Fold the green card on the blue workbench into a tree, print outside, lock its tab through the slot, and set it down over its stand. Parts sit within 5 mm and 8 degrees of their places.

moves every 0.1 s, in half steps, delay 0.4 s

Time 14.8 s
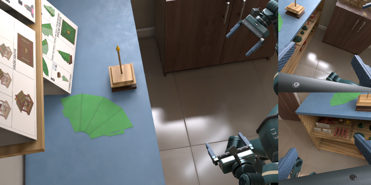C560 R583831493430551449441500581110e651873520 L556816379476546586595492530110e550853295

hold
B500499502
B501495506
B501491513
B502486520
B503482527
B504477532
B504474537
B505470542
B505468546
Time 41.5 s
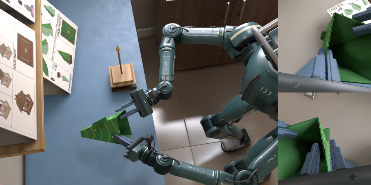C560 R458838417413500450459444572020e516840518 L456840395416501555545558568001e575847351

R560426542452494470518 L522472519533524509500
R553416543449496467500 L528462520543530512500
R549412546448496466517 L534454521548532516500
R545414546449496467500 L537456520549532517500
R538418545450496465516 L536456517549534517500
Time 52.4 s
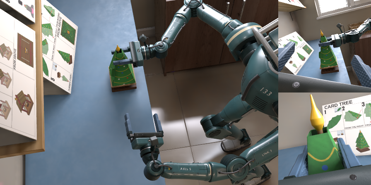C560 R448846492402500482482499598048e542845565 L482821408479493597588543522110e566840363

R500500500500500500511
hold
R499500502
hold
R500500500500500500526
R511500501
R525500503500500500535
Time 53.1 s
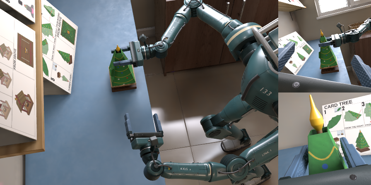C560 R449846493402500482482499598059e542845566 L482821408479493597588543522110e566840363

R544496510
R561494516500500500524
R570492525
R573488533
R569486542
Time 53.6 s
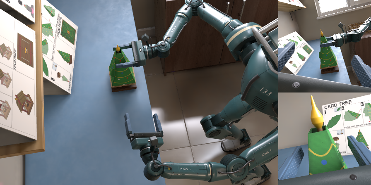C560 R454845494402500482482499598095e545844568 L482821408479493597588543522110e566840363

R563484548
R548486543
R530490534
R513496519
hold
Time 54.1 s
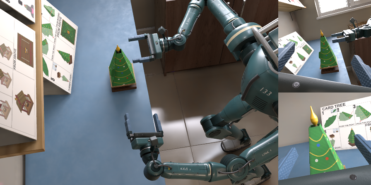C560 R471843502402500482482499598110e557837576 L482821408479493597588543522110e566840363

R500500500
hold
hold
hold
hold
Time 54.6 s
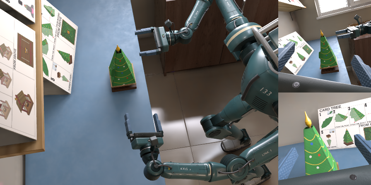C560 R476841508402500482482499598110e569831581 L482821408479493597588543522110e566840363

hold
hold
hold
hold
hold
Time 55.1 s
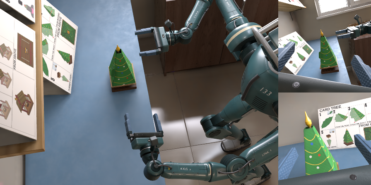C560 R476841508402500482482499598110e569831581 L482821408479493597588543522110e566840363

hold
hold
hold
hold
hold
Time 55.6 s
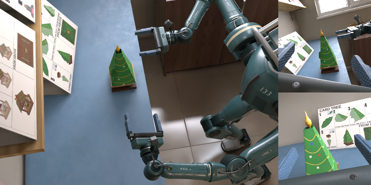C560 R476841508402500482482499598110e569831581 L482821408479493597588543522110e566840363

done
